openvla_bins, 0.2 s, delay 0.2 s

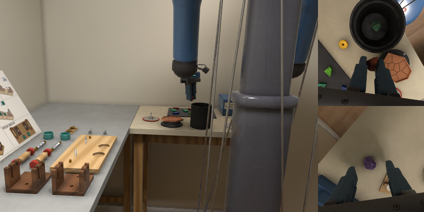R 528 40 1508, -3 97 22, -59 16 -79, 54. L 159 -43 1429, 5 99 14, -74 13 -66, 19. Base. Camera 409, 3 -97 -22

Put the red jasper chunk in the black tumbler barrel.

128 128 128 128 128 128 147 140 132 115 133 127 133 0 128 128 128
